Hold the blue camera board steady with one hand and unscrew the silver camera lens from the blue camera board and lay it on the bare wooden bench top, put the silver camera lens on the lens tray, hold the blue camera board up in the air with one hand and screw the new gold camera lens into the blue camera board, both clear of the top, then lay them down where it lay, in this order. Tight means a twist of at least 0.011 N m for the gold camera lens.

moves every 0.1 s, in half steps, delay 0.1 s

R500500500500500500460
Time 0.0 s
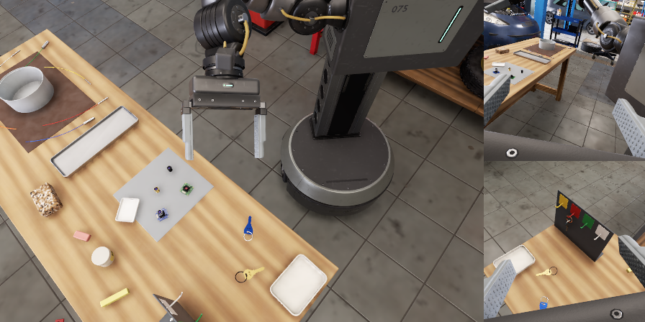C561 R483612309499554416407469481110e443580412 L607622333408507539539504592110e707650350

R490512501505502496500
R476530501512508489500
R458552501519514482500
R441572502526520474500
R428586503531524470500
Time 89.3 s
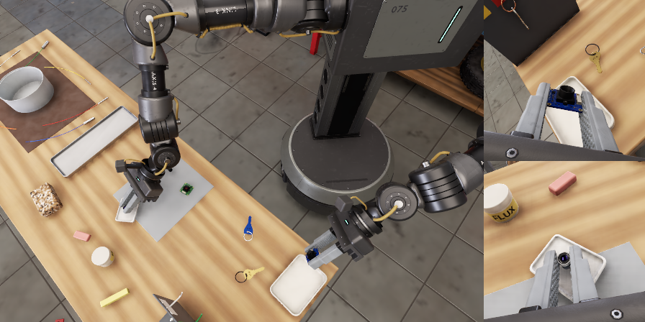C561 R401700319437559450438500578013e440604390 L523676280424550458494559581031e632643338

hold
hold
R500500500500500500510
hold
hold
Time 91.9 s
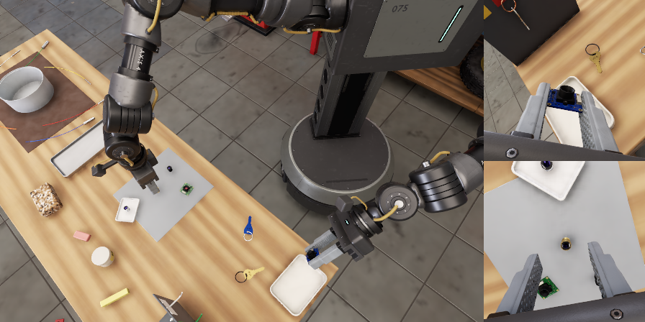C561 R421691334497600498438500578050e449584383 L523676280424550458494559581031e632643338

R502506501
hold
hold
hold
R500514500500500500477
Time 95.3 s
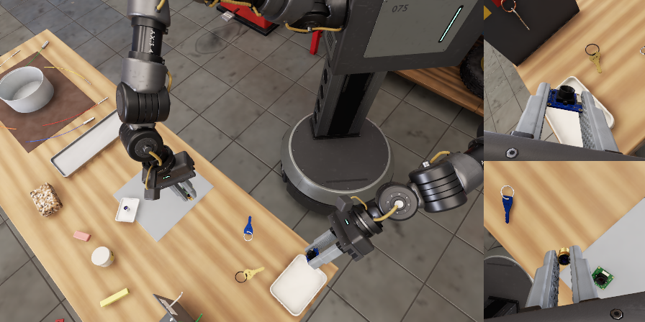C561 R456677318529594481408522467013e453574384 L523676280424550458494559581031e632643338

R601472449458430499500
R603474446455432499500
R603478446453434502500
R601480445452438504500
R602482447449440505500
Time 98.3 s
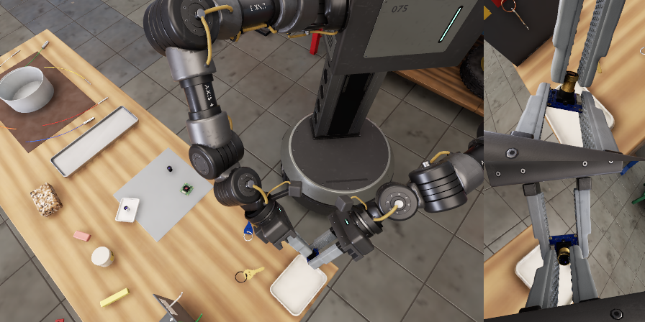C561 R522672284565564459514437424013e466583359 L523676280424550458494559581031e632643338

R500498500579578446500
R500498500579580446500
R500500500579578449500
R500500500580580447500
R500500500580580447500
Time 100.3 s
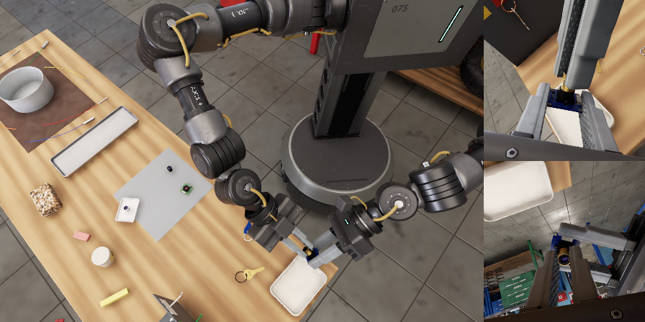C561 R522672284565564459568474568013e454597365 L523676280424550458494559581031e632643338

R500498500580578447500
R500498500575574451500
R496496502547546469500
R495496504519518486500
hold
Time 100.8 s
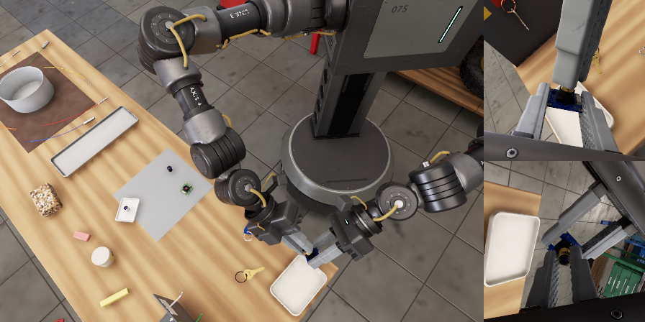C561 R522672284565564460569428497013e453599366 L523676280424550458494559581031e632643338

hold
hold
R500500500
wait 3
R498498503499500502510
R498496503494496506507
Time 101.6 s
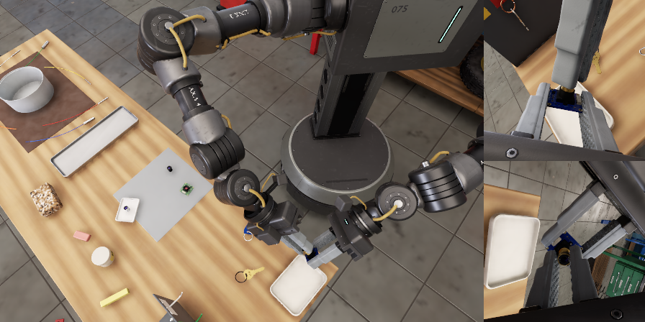C561 R522672284566564460568427495013e453599366 L523676280424550458494559581031e632643338

R498496503468470522500
R500498500440442540500
R500500500426426550500
R501500498424424550500
R500500500424424550500
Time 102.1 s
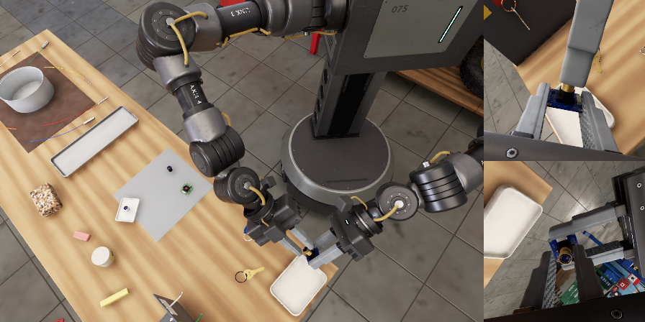C561 R521671284565564459576451543020e454596366 L523676280424550458494559581031e632643338

R500500500424424550500
R500500500424424550500
R501500498425424551500
R500500500423424552500
R502500501423424552500
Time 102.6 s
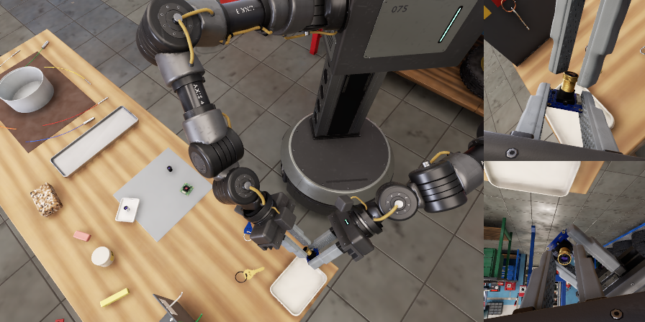C561 R521671284565564459530527591020e457591364 L523676280424550458494559581031e632643338

R502500501424424550500
R500498500424424550500
R500500500424424550500
R502500501424424550500
R502498501424426550500
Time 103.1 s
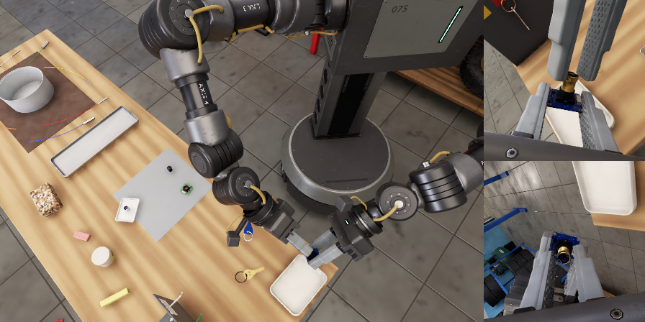C561 R521671284565564459453576544020e462586361 L523676280424550458494559581031e632643338

R500498500424426550500
R500500500425424551500e512490493
R500500500423424552500
R500500500424424550500e501500498
R500500500424424550500e496504502
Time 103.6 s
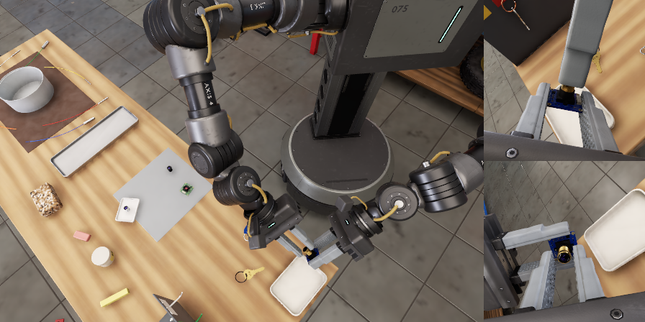C561 R521671284565564459425545451020e466582359 L523676280424550458494559581031e632643338

R500500500424424550500e500502500
R499502502425424551500e497504501
R502500501425424551500
R502498501424424550500e496502502
R502498501424424550500
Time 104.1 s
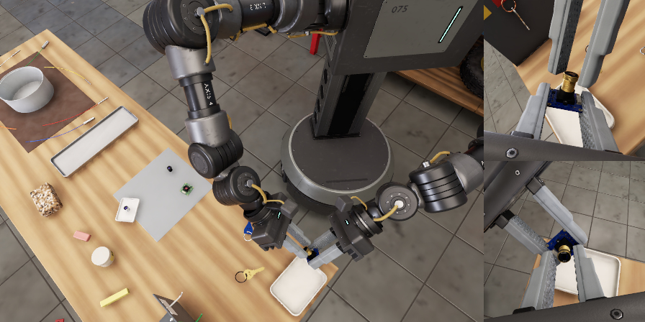C561 R521671284565564459475467409020e466582359 L523676280424550458494559581031e632643338

R500500500429428546500
R500500500453454531500
R500500500482482512500
hold
hold
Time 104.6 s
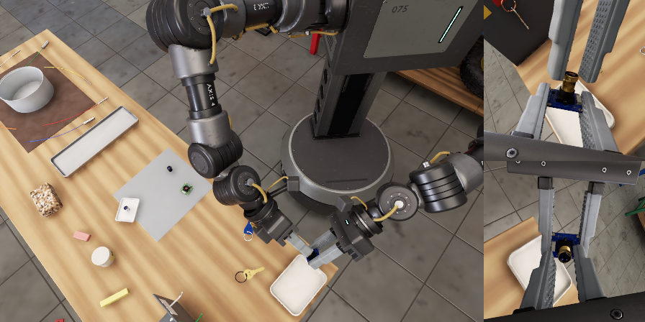C561 R522671284565564459530429437020e468581358 L523676280424550458494559581031e632643338

R500500500500500500500
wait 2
R503500499500500500489
R506502499505504496500
R504502498530530479500
R503500499559556462500
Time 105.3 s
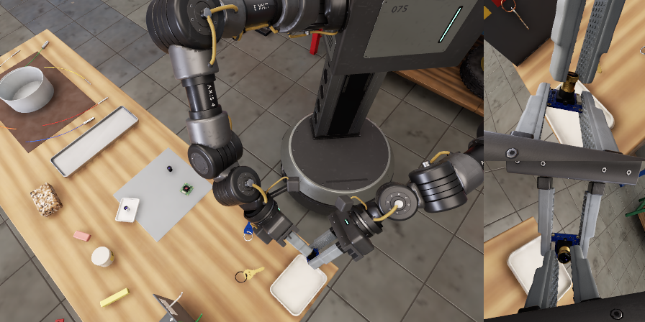C561 R522672284565564459529429436014e468582357 L523677280424550458494559581031e632643338

R502500501571570454500
R502500501574574450500
R502500501574576450500
R501500498575574451500
R501500498575574451500
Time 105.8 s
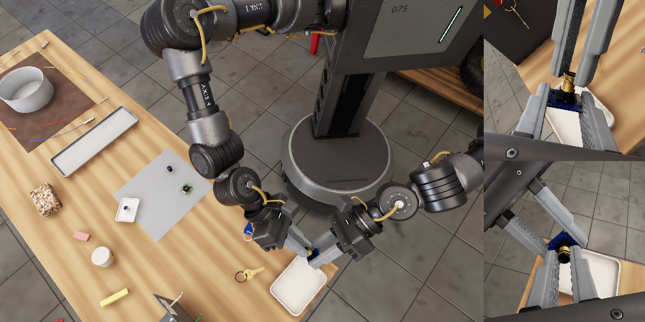C561 R522672284565564459462481410013e462586361 L524677280424550458494559581031e632643338

R501500498574574450500
R502500501574576450500
R502500501575574451500
R503500499575574451500
R501500498574574450500
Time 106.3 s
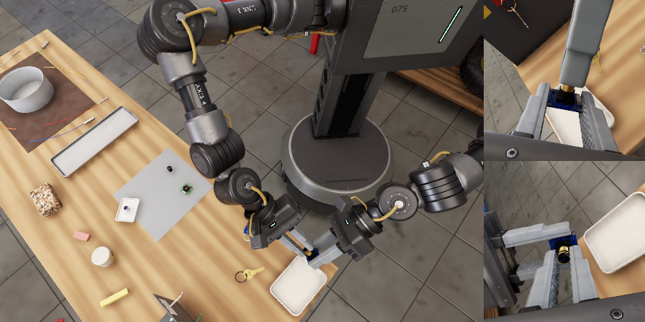C561 R522671284565564459424555465013e458591363 L523676280424550458494559581031e632643338

R501500498574574450500
R500500500574574450500
R502500501575576451500
R503500499576576450500e497506501
R503502499575574451500
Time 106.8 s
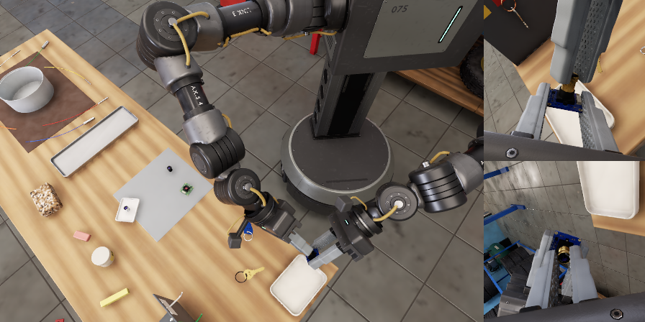C561 R522671284565564459462574556013e454596365 L523677280424550458494559581031e632643338

R501502498574572450500e501500498
R500502500574574450500
R500500500575574451500e504494498
R502500501575574451500
R503500499575574451500e501500498
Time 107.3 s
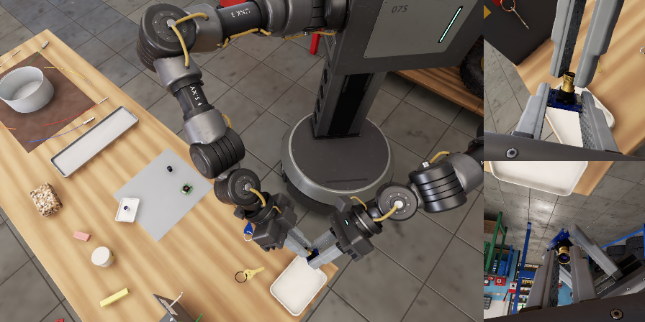C561 R522672284565564459531527591013e454596365 L523677280424550458494559581031e632643338

R503502499575574451500e501500498
R500502500575574451500e505494496
R500500500574574450500
R503500499565564456510e497506501
R503500499514514490507
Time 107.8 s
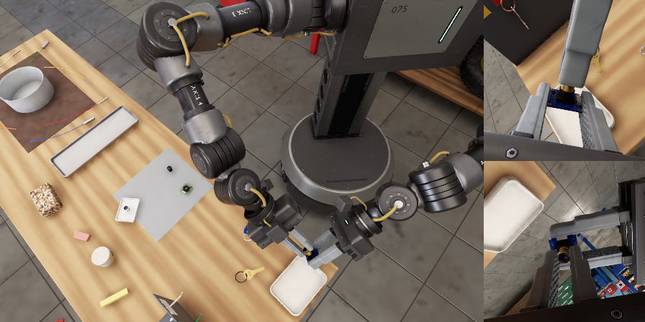C561 R522672284565564459576445535013e454596365 L523677280424550458494559581031e632643338

R502500501461460527500
R502500501431430546500
R500500500424424550500
R500500500424426550500
R500498500424426550500
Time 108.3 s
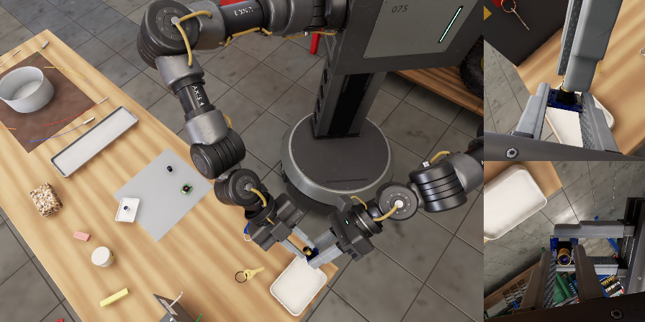C561 R522672284565564460569472567020e456594364 L523676280424550458494559581031e632643338

R500498500425424549500
R501498498425424549500
R502500501424424550500
R502500501424426550500
R500498500425426549500
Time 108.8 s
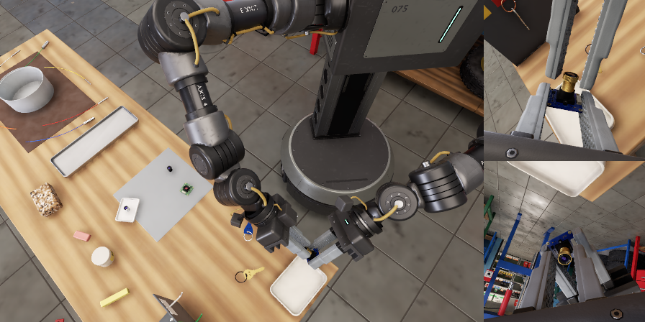C561 R522672284565564460506549587020e460589362 L523676280424550458494559581031e632643338

R500500500425426549500
R500500500425426549500e527476484
R502500501425426549500
R500498500424426550500e512490493
R500500500424426550500e500500500
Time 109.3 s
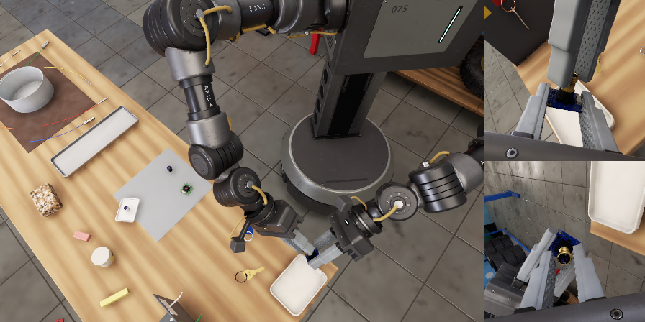C561 R522672284566564460438576519020e466583358 L523677280424550458494559581031e632643338

R500500500425426549500e497502501
R500500500424426550500e497504501
R500500500424426550500e500500500
R502500501426426550500e500500500
R502498501426426550500e504498498
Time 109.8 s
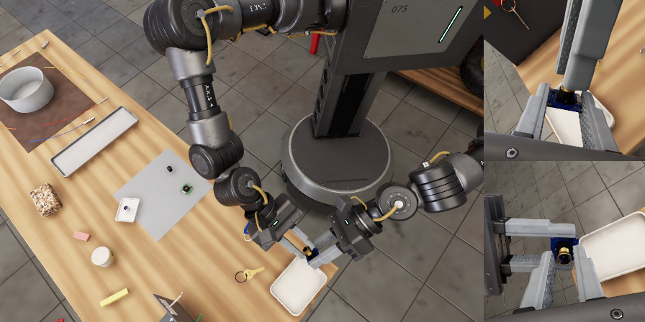C561 R522672284565564459429533438020e466583358 L523677280424550458494559581031e632643338

R500500500425426549500e499502502
R500500500424424550500e500500500
R500500500426426550500e497502501
R500498500426426550500
R500500500430430547500
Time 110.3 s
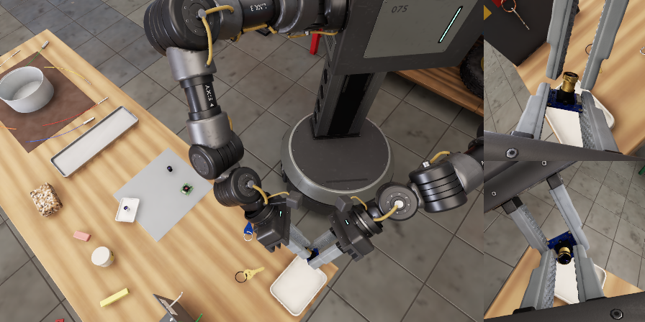C561 R522672284565564459495450414020e466583358 L523676280424550458494559581031e632643338

R502498501453454531500
R502500501
R500500500497496501500
hold
hold
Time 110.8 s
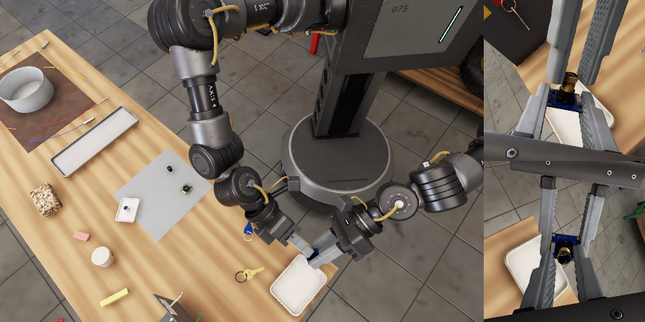C561 R522672284565564459534427440020e468581357 L523676280424550458494559581031e632643338

R502498501500502500489
hold
R502500501500500500500
hold
R500500500517516489500
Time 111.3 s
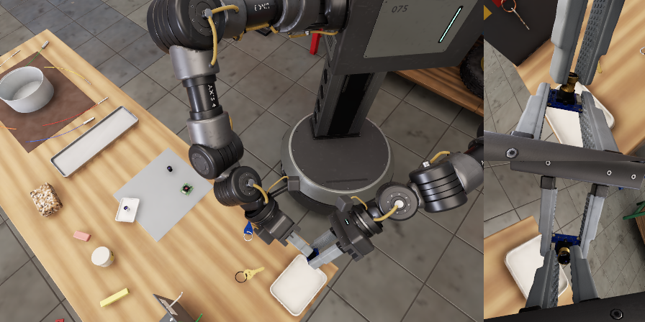C561 R522672284565564459534427440013e468581357 L523676280424550458494559581031e632643338

R500500500546544470500
R502500501566566458500
R500500500572572452500
R500500500574574450500
R500500500575574449500
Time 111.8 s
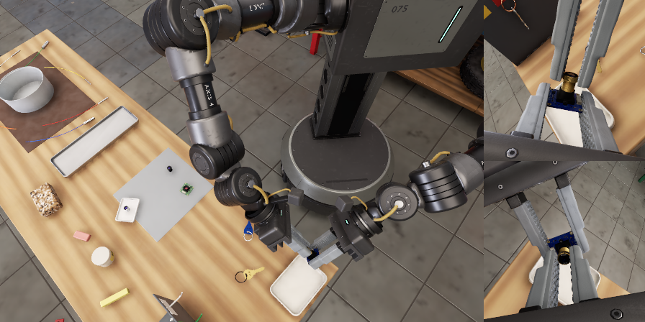C561 R522672284565564459488456411013e465584359 L524676280424550458494559581031e632643338

R500500500575574451500
R502500501575574451500
R502500501575574451500
R502500501574574450500
R500500500575574451500
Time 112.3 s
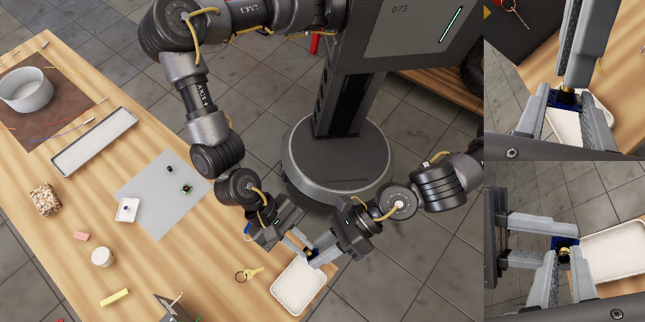C561 R522672284565564459432525431013e459589362 L523677280424550458494559581031e632643338

R500500500575574451500
R500500500575574451500
R502500501572574452500
R502500501574574450500
R502498501575574451500e496508502
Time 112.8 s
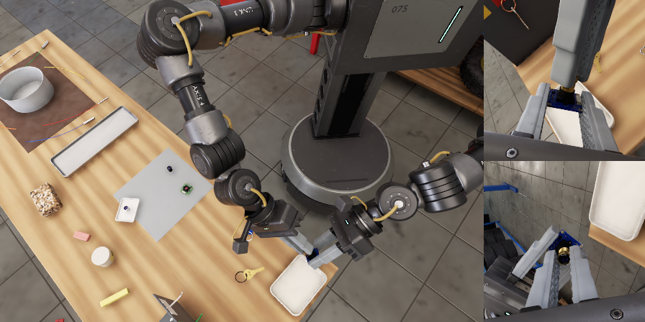C561 R522672284565564459441577526013e455595364 L523677280424550458494559581031e632643338

R500500500576574450500
R500500500575574451500e500500500
R500500500575574451500e501498498
R500498500575574451500e500498500
R502500501576574450500e501500498
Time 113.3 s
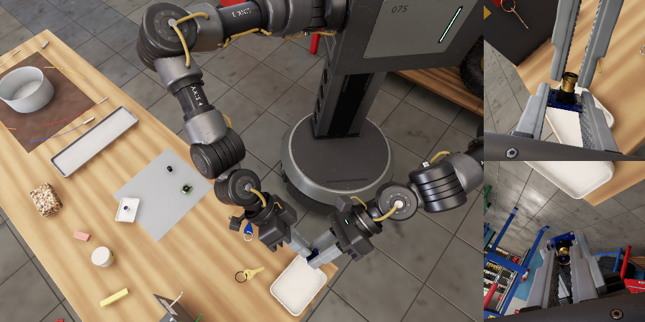C561 R522672284565564459504551586013e454596365 L523676280424550458494559581031e632643338

R502500501576574450500
R500500500575574451500e500500500
R500498500575574451500e499500502
R502498501575574451500e504494498
R502500501574574450500
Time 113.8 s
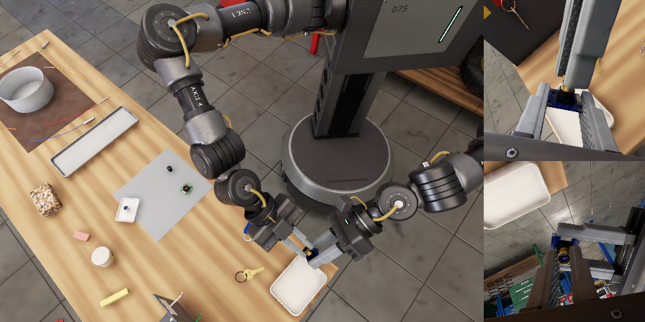C561 R522672284565564460571468563013e454597365 L523676280424550458494559581031e632643338

R502500501542542473510
R500500500486486510507
R500498500441442538500
R500498500426426547500
R500500500425426549500
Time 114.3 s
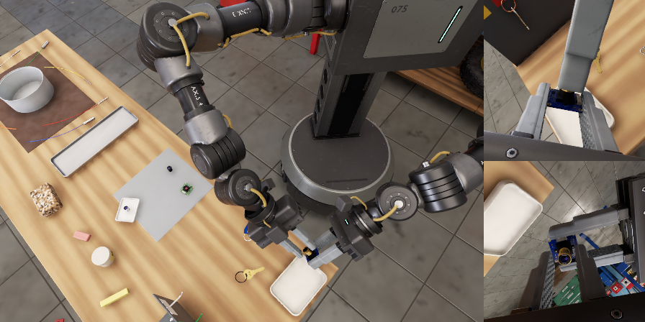C561 R522672284565564459575454548021e455596365 L523676280424550458494559581031e632643338

R500500500425426549500
R502500501424426550500
R502500501426426550500
R502498501426426550500
R500500500425426549500e522472488
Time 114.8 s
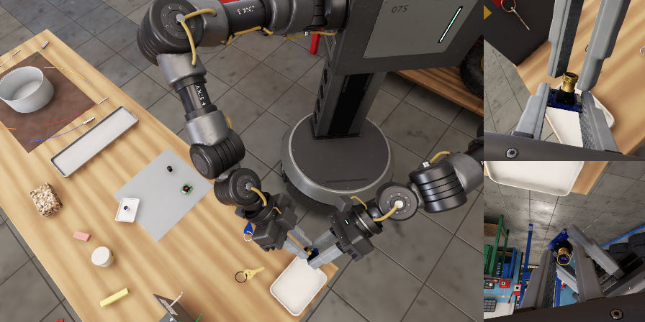C561 R522672284565564460527531591020e458591363 L523676280424550458494559581031e632643338

R500500500425426549500
R500500500424426550500
R500500500424426550500
R500500500425426549500
R500498500425426549500e515488491
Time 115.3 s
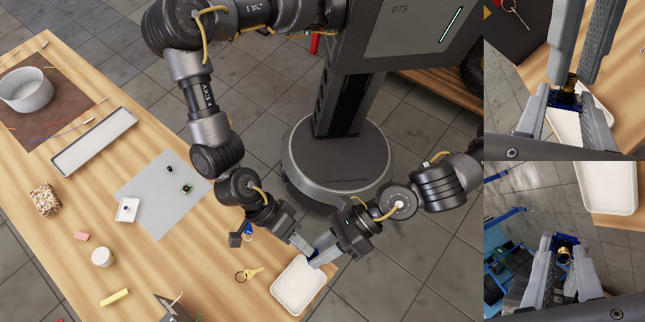C561 R522672284565564459452576544020e464585359 L523676280424550458494559581031e632643338

R500498500425426549500e508494496
R500500500425426549500e497502501
R500500500426426550500e500500500
R500500500426426550500e500500500
R502500501425426549500e503498499
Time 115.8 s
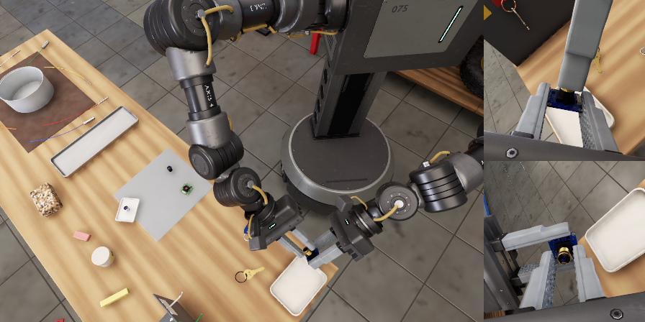C561 R522672284565564460425546452020e466583358 L523676280424550458494559581031e632643338

R502500501425426549500e497502501
R500500500425426549500
R500498500425426549500e500500500
R500500500426426550500e498502503
R502498501426426550500e496502502
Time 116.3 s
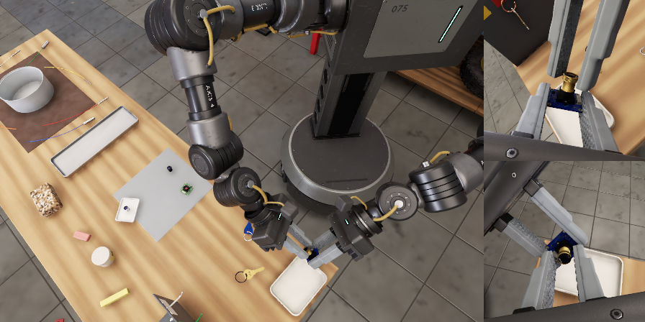C561 R522672284565564459473470409020e466583358 L523676280424550458494559581031e632643338

R500500500425426549500
R500500500441442538500
R500500500470470521500
hold
hold
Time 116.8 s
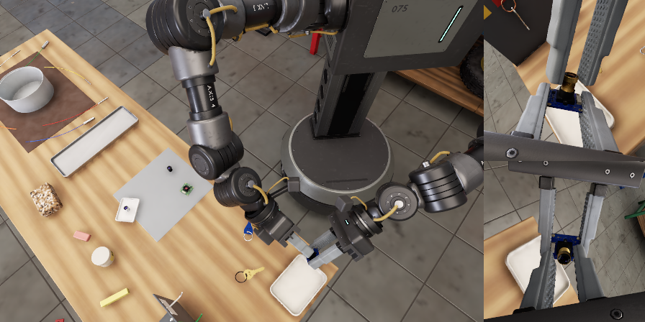C561 R522672284565564459534428440020e468582357 L523676280424550458494559581031e632643338

hold
R502502501500500500489
R502502501505504496500
R502500501530530479500
R500500500558556464500
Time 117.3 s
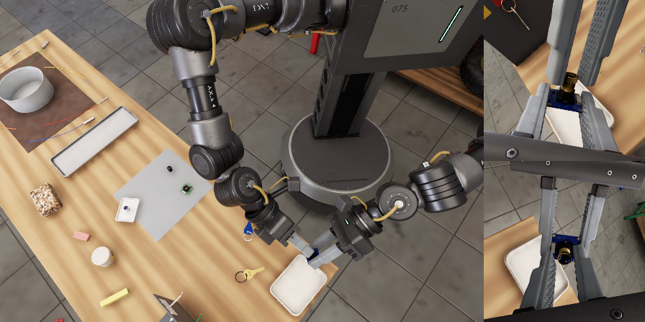C561 R522672284565564459533428439015e468582357 L523676280424550458494559581031e632643338

R500500500571572454500
R500500500574574450500
R500500500574574450500
R500500500575574451500
R500500500575574451500
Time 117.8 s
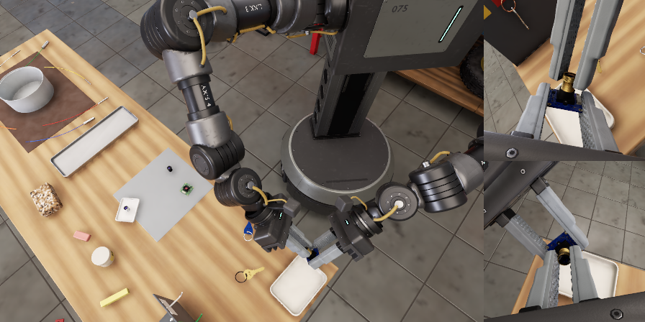C561 R522672284565564459465478409013e462586360 L523676280424550458494559581031e632643338

R500500500575574451500
R500500500575576451500
R499500502575576451500
R501500503574574450500
R502500501575574449500
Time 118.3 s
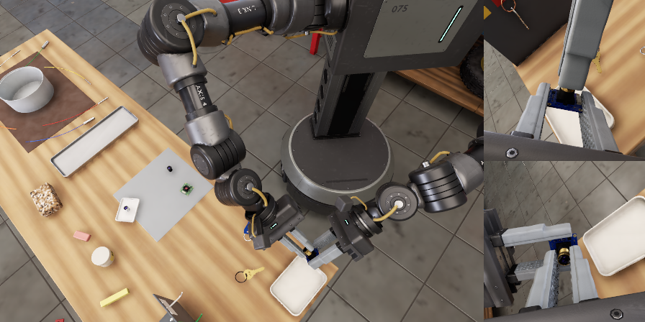C561 R522672284565564459424552461013e458591363 L523676280424550458494559581031e632643338

R502500501575574451500
R500500500575574451500
R502498501575574451500e495510504
R502500501576574450500e496508502
R502498501575574451500e501500498
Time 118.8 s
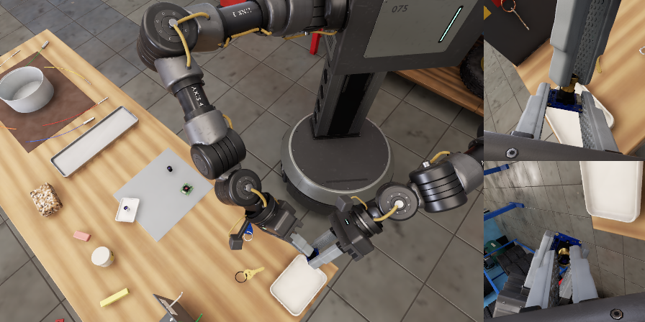C561 R522672284565564459459575552013e455596365 L523676280424550458494559581031e632643338

R500498500574574450500e501498498
R502500501574574450500
R502500501575574451500e500500500
R500500500575574451500e504496498
R500498500574574450500e504494498
